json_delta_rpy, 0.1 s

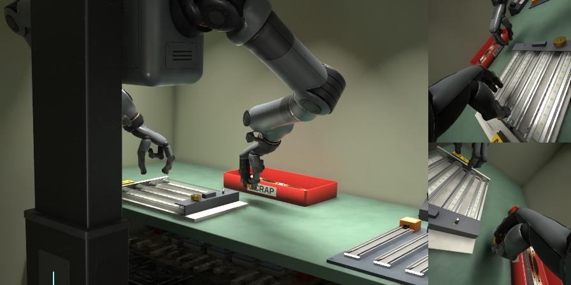R 530 39 919, -1 0 -100, 35 94 0, 17, tips 17 27 123, 25 59 125, 6 63 125, -14 42 56. L 376 275 946, -2 -1 -100, -86 51 1, 48, tips 17 -15 124, 26 -79 125, 6 -79 125, -13 -40 67. Base. Camera -890 -1035 1331, 75 64 -16, 65 -76 2

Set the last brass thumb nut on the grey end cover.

{"right": {"position": {"x": -9.3, "y": 2.2, "z": 11.2}, "rotation": {"roll": 0.0, "pitch": 0.0, "yaw": 1.4}, "grip": 0.02}}
